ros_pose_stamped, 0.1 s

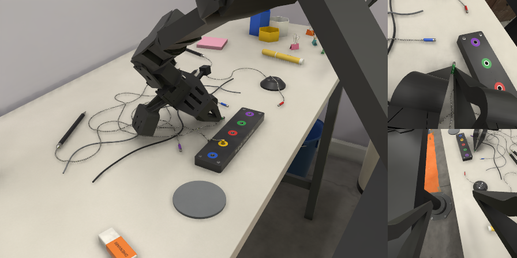R 347 -171 182, -4 66 -75, 99 11 5, 66. L 478 145 11, -30 -58 -76, -89 46 0, 4. Camera 140 701 392, 49 -69 -53, -82 -57 0
right_pose: {position: {x: 0.3472, y: -0.1713, z: 0.1822}, orientation: {x: -0.617, y: -0.704, z: -0.250, w: 0.248}}
right_gripper: {position: 0.0660}
left_pose: {position: {x: 0.4776, y: 0.1451, z: 0.0110}, orientation: {x: 0.487, y: -0.802, z: 0.180, w: 0.296}}
left_gripper: {position: 0.0039}

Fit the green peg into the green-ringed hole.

right_pose: {position: {x: 0.3471, y: -0.1711, z: 0.1822}, orientation: {x: -0.617, y: -0.704, z: -0.250, w: 0.248}}
left_pose: {position: {x: 0.4768, y: 0.1455, z: 0.0155}, orientation: {x: 0.489, y: -0.801, z: 0.176, w: 0.297}}
left_gripper: {position: 0.0000}
